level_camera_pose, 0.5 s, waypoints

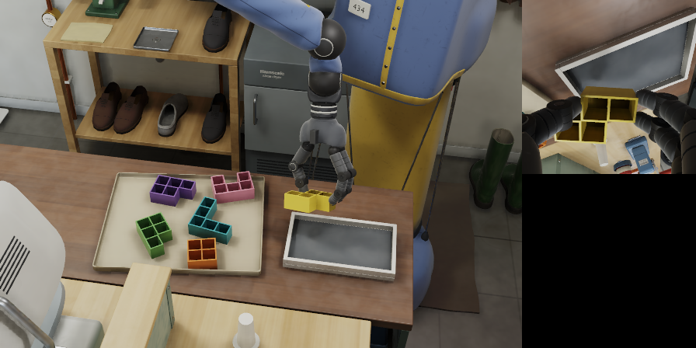R 146 1136 1154, -1 87 -49, 84 -25 -48, 62, tips 0 -43 176, 15 41 178, -15 41 178. Base. Camera 1266, 0 68 73, 100 -1 0
R536784538499587451584475452062t500500500i500500500m500500500 B500500500

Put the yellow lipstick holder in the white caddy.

R569791531500600495598499479047t500512498i500490499m500490499
